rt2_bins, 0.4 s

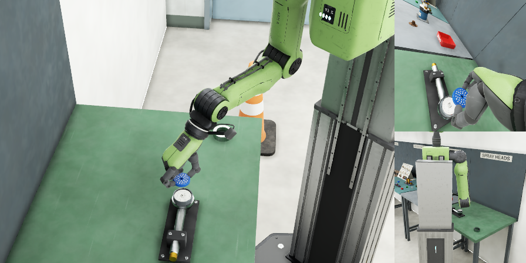R 401 -202 114, 1 0 -100, 99 -13 1, 25, tips 16 19 107, 17 74 107, 6 45 65, -10 42 57. Camera 1124 596 1207, -53 -54 -65, -72 70 0

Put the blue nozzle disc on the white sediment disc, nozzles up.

0 126 129 127 128 128 129 228 128 128 128 128 128 128 128 128 128 128 128 128
